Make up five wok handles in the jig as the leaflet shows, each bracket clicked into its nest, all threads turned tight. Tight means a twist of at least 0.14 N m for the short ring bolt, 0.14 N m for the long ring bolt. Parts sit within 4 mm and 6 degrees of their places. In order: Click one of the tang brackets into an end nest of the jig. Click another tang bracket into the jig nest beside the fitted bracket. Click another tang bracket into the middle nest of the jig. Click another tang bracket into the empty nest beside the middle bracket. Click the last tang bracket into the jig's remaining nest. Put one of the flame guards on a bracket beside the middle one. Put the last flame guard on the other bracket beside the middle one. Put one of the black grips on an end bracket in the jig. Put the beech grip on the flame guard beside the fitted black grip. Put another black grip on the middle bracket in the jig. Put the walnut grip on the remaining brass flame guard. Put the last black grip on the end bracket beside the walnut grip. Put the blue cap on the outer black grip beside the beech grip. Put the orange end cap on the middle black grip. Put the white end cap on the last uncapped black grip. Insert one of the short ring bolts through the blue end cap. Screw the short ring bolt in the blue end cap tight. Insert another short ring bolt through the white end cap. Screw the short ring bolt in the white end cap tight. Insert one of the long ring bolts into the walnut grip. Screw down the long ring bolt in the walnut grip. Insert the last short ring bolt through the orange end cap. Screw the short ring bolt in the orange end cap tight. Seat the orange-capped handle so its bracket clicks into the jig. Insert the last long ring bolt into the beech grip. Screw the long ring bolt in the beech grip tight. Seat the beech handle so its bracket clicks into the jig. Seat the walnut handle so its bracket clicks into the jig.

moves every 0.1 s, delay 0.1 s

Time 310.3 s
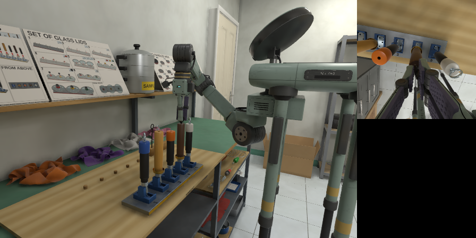C511 R503540465500600500542500591008e531510545

R500500500500552500500e500500500
R500500500500551500500e509491500
R500500500500551500500e512488499
R500500500500547500500e511489499
R500500500500529500500
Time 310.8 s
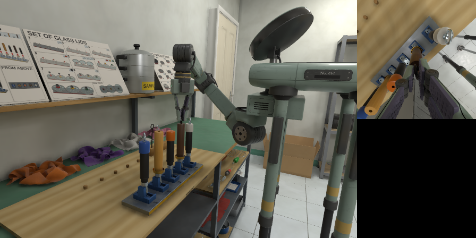C511 R503540466500600500599500516008e534507545

R500500500500510500500
hold
hold
R500500500500492500527e492508501
R500500500500483500500
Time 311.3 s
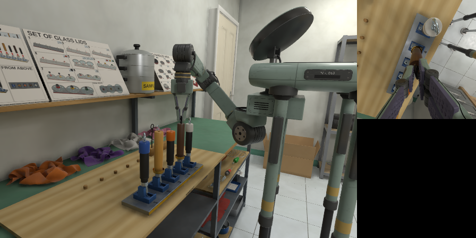C511 R503539466500600500600500492008e535506545

R499500500500474500500
R500500500500464500500
R500500500500456500500e472527497
R500501500500449500500
R500501500501446500500e484516496
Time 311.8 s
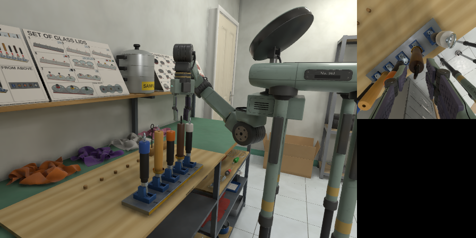C511 R503539466500600500589500546035e526515545

R500500500501445500500e498501498
R501499500500446500500e500499499
R500500500500445500500e498502500
R499501500500445500500e500500500
R500500500500445500500e502498501
